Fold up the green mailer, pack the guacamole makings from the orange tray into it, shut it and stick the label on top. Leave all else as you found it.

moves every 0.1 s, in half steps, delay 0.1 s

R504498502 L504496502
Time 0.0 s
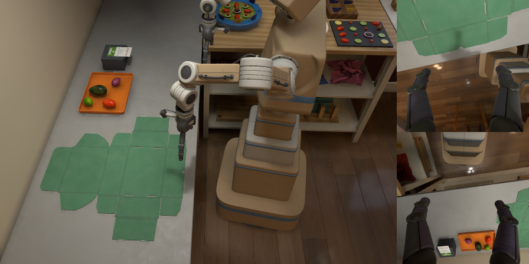C549 R516750582500600500478500402126t500426646i500574647e553674624 L494759464500600500522500598126t500575646i500426647e546670452

B500503501
B501509502
B503519504
L500500496 B504528506
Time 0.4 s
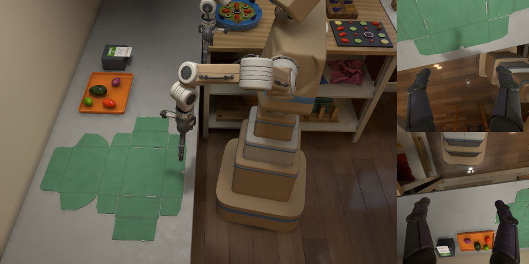C549 R515750578500600500479500402126t500426646i500574647e551674619 L493759460500600500522500598126t500575646i500426647e546671448

B505537509
B505546511
B506554512
B507559513
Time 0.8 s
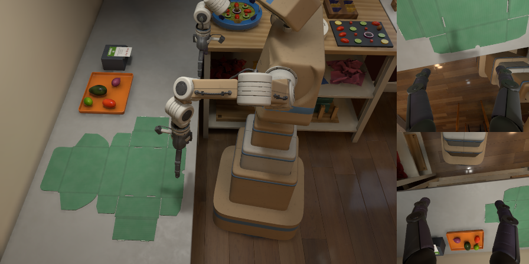C549 R508750558500600500481500402126t500426646i500574647e544674600 L490759439500600500519500598126t500575646i500426647e543671429

B508564515
B508568516
B508571516
B508571516
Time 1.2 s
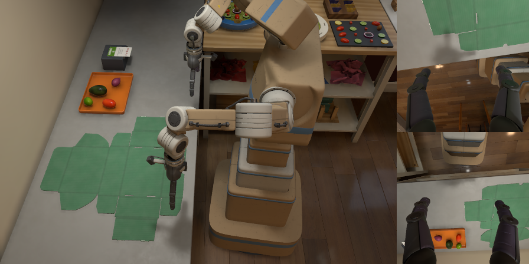C549 R499750527500600500486501401126t500426646i500574647e533674571 L486759407500600500514500599126t500575646i500426647e540671400

B508572516
B508569516
B508567515
B508562514
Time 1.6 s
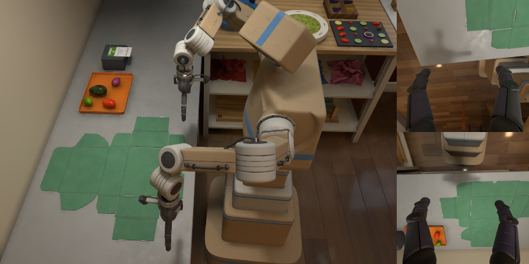C549 R492750495500600501490501400126t500426646i500574647e523674541 L484759374500600500510500600126t500575646i500426647e538670370

B507557513
B506550512
B505542510
B504534508
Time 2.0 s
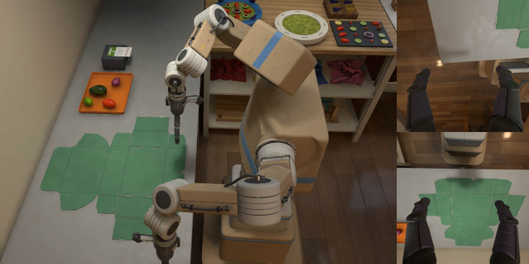C549 R487750471500600501494501400126t500426646i500574647e516674518 L483759350500600500506500600126t500575646i500426647e537670348

B503524505
B502515503
hold
hold
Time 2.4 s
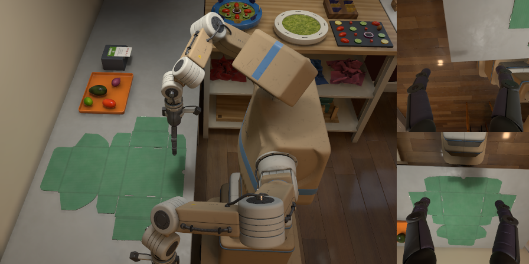C549 R485750463500600500495500400126t500426646i500574647e514673511 L483759342500600500505500600126t500575646i500426647e537670340

hold
hold
hold
hold
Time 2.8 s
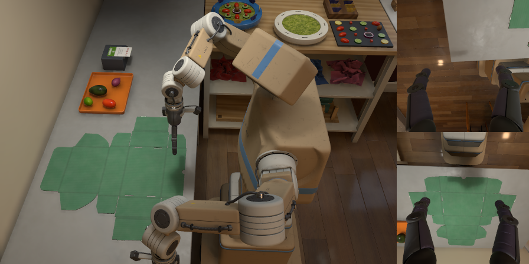C549 R486750463500600500495500400126t500426646i500574647e515674510 L483759342500600500505500600126t500575646i500426647e537670340

hold
hold
hold
hold
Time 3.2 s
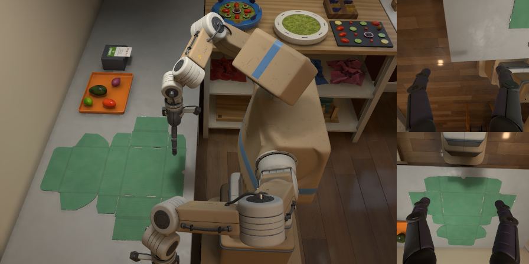C549 R486750463500600500495500400126t500426646i500574647e515674510 L483759343500600500505500600126t500575646i500426647e537670340

hold
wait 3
R498500500467500483500t500508500i500492500 L501494486509466509500t500492500i500508500
R490502501437500466500t500512500i500488500e437552635 L501492470521430516500t500488500i500512500
R469504525419508460500t500511500i500489500 L497494466529414517500t500489500i500511500
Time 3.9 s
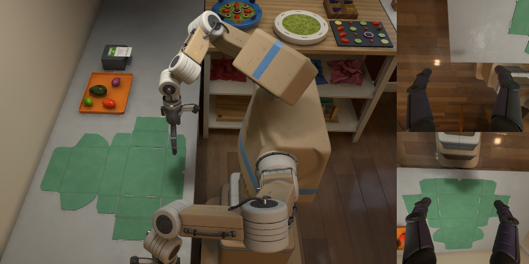C549 R484750462515595474493474404112t500435646i500564647e508678523 L483758339492599508475490596113t500565646i500436647e542674335

R451508554419518464500t500508499i500490499 L499496468531414513500t500492500i500511500
R437520586426530473500t500506500i500489500 L497502472533414509500t500494500i500511500
R438532607441536484500t500505500i500489500 L496506478535418507500t500495500i500511500
R445542617457538490500t500506500i500488500 L496510482542418504500t500494500i500511500
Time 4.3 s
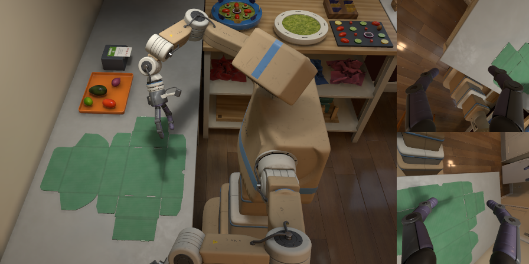C549 R473754476520572433470439426094t500443646i500553647e504702560 L481759334477595522431469566094t500557646i500447647e553687324

R449548616470538495500t500507500i500496500 L491512487546420502500t500493500i500504500e531578467
R435554588484546502500t500508500i500496500 L486516495548424499500t500493500i500504500e524570476
R414560560495556508500t500508500i500497500 L484518500551428495500t500492500i500504500
R403560553499564510500t500499500i500495500e521546530 L479520508555430491500t500502500
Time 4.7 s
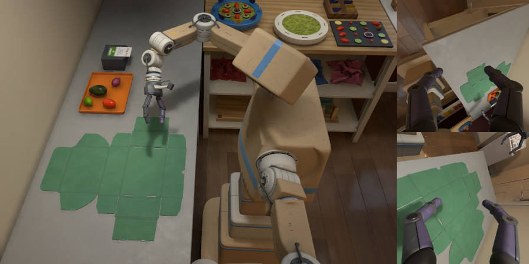C549 R458765494495561421450430450078t500452646i500546647e513716577 L478763332461584537410456505079t500549646i500453647e559703318

R404554559501568510500t500507500i500481498 L474520518559434488500t500493500i500518498
R408548576499572508500t500502500i500499500 L469520527564436482500t500498500i500501500
R417540587499572508500t500503500 L465520533566440478500t500496499
R428536600497572506500t500505500i500496500 L452528538563438472500
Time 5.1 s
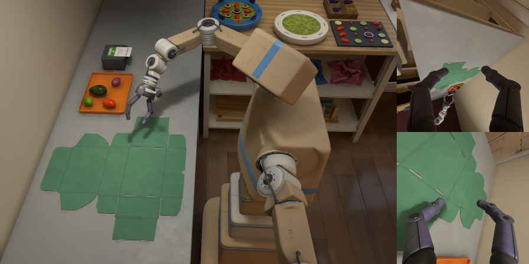C549 R436777512451559436435426482069t500455646i500541647e519725583 L469768338449568553419484443071t500545646i500458647e561710317

R442530599498566504500t500514498i500480496 L440534542560438466500i500497500
R466518565498544504500t500499500i500504500 L433536552558440459500
R486504525 L430536558559442455500
L429534568557444453500
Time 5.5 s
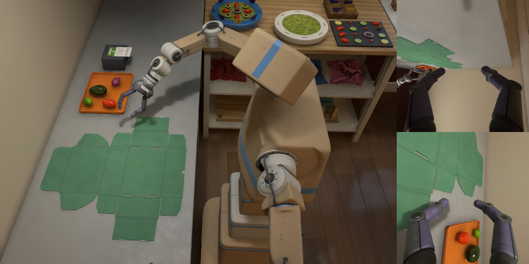C549 R429781524435557450434425500067t500457646i500541647e523729586 L455776349445561557452534419072t500545646i500456647e551719317

R502496498i500506500 L430532576557444451500
L432526586557446449500
L433520592555450447500
L434512604554452445500
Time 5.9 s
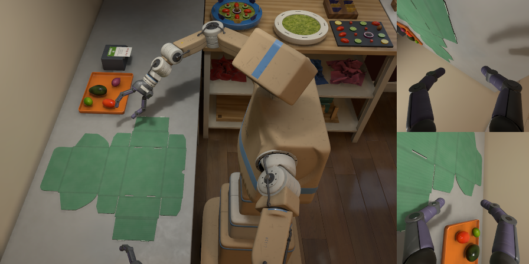C549 R429781523435557450434425500072t500455646i500544647e523729586 L441781365445557561496571429072t500545646i500456647e536731322

L437508613552452445500
L440502623552452443500
L446494623550454442500e418528562
L454490624544458444500e421516567
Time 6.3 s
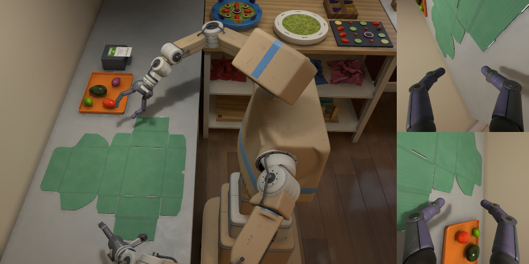C549 R429781523435557450434425500072t500455646i500544647e523729586 L427782392448557564552580471072t500545646i500456647e520739333

L463486615537462451500e427512567
L479488574523476468500
L493492533511488485500
hold
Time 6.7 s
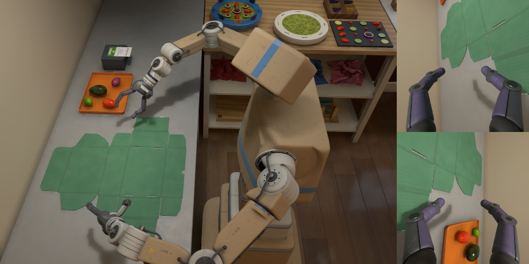C549 R429781524435557450434425500072t500455646i500544647e523729586 L422781406450558565570571491072t500545646i500456647e510741343

hold
hold
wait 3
R504494498 L506494501
hold
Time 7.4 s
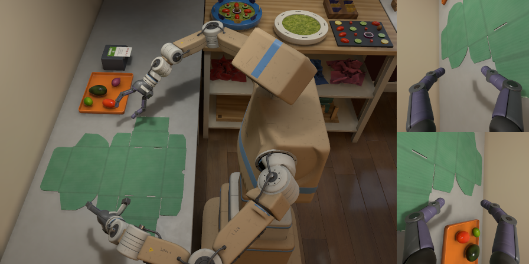C549 R429780523435557450434425500072t500455646i500544647e523729586 L423781406450557565570571491072t500545646i500456647e510741342

L504496498
hold
hold
R485524489496492496500 L490522517
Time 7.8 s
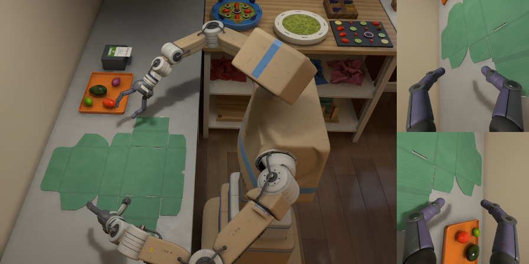C549 R429780523435557450434425500072t500455646i500544647e523729586 L423781405450557565570571491072t500545646i500456647e510741342

R470552477493486491500 L481548534
R464570474491484491500 L476566538
R472564481492488495500 L481562528
R487540489496492498500 L493538515
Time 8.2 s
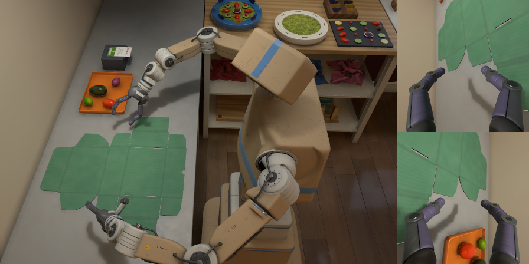C549 R423791519443558441430429497072t500455646i500544647e515735576 L419791411450558565570571491072t500545646i500456647e506746350

L501512506
L504498500
hold
hold
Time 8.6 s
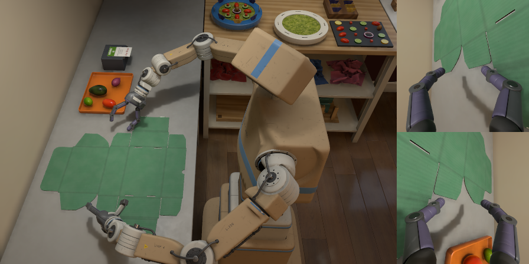C549 R422795518445558440430429496072t500455646i500544647e514736574 L418795412450557565570571491072t500545646i500456647e506747351

hold
L502496500
L502496502
hold
L502496500
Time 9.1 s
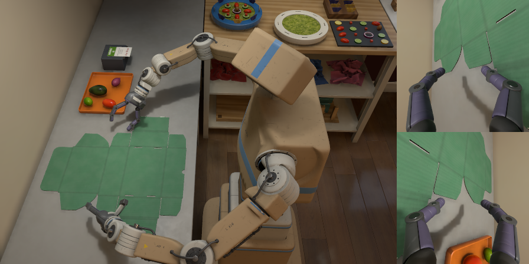C549 R422795518445558440430429496072t500455646i500544647e514736574 L417795413450557565570571491072t500545646i500456647e506747351

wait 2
R502498500
R502500500 L504500500
hold
R504500498 L502500500
R506500497 L504500502
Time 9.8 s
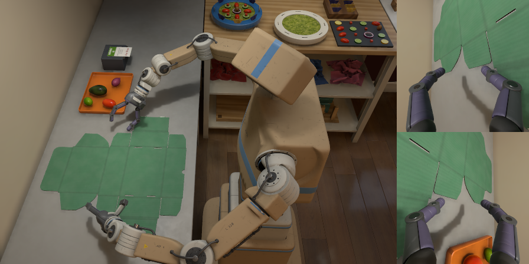C549 R422795518445558440430429497072t500455646i500544647e514736574 L418795413450557565570571491072t500545646i500456647e506747351

R509502495 L510500505
R511502493 L513500507
R513502491 L515500507t500501501
R513500493 L512500505
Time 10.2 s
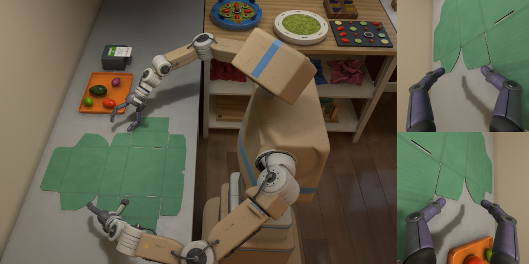C549 R423796517445558440430429496069t500458646i500544647e514737575 L419796414450557565570571491070t500543646i500456647e507748351

Rt500496500 L508500503
hold
Rt500495500 Lt500504500
hold
R512500499498502498500t500494499 L514498501500502502500t500505500
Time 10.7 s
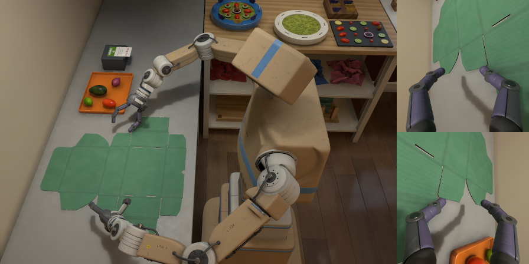C549 R424796517445558440430429497069t500458646i500544647e515737575 L420796414450557565570571491069t500542646i500456647e507748350

R530502499494502495500 L532498503498506504500t500506500
R544502500491502491500t500493500 L548498503498510504500
R552502503491502491500 L556500501498512504500t500506500
R556502503489502489500 L560500500497514506500t500506500
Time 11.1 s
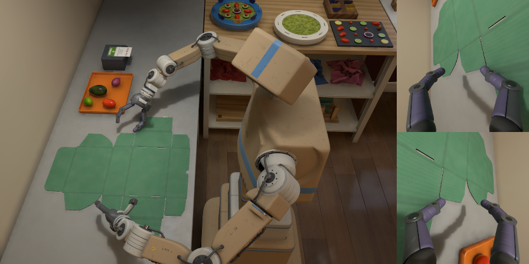C549 R431796517446557438426432501070t500457646i500544647e520738580 L428795414452557567567573486070t500543646i500456647e512750345

R560504502489502489500t500493500 L566500500495516506500
R564504502489502489500 L568500503495516506500t500507500
R564504502487502489500 L570500503495516506500
R564504502487502487500t500493500 L570500503497516506500
